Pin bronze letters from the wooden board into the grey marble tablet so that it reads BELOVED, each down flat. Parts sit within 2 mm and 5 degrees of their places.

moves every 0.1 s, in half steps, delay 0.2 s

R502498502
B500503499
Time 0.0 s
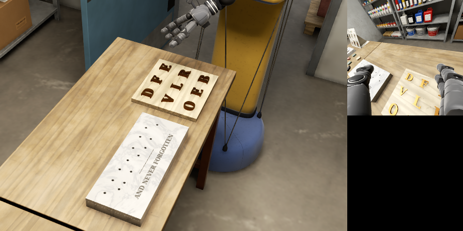C544 R520738605425558468488535593153t500408677i515590678m485590678e548588615

B498510495
B497519489
B495529485
B494539480
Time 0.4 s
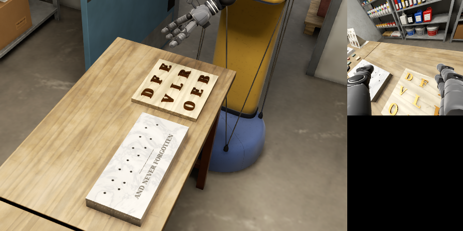C544 R520738605425558469489535593153t500408677i515590678m485590678e549588615

R508496499 B493546476
B492554472
B492559470
B491563467
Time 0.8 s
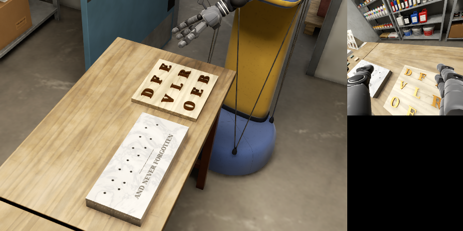C544 R531738606423558474495535593153t500408677i515590678m485590678e558588614

B490566466
B490568465
B491568465
B491565467
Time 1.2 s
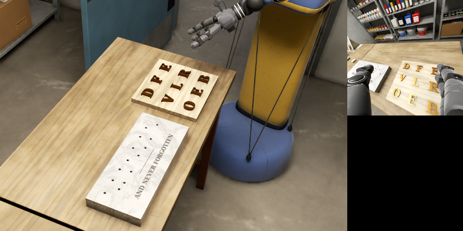C544 R545738606420558482504535593153t500408677i515590678m485590678e572588611

B491562468
B492558470
B493550474
B493543478
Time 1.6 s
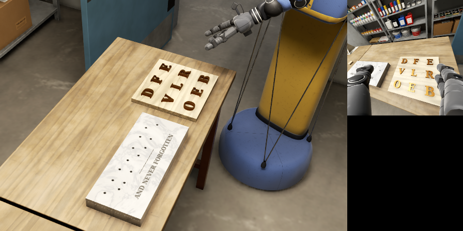C544 R560738604419558490514535593153t500408677i515590678m485590678e587588607

B494535482
B496525487
B498516492
hold
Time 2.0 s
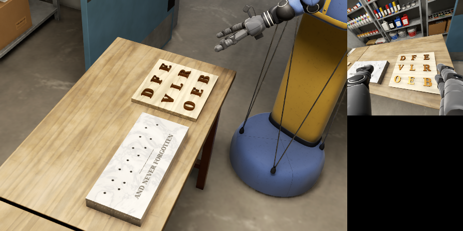C544 R569738602418557495519535592153t500408677i515590678m485590678e597588603

B501504498
B503507496
B506511493
B509516491
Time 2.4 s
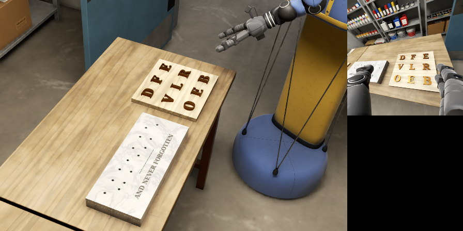C544 R570738602418558496521535591153t500408677i515590678m485590678e600588602

B511521488
B513526485
B515530482
B517534480
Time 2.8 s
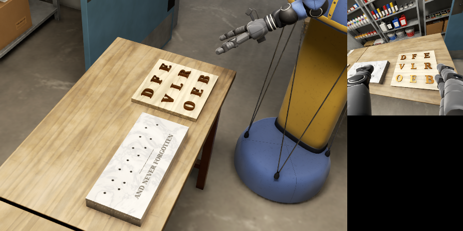C544 R570738597418558499523535591153t500408677i515590678m485590678e600588597

B520539477
B522543475
B524547474
B525549472
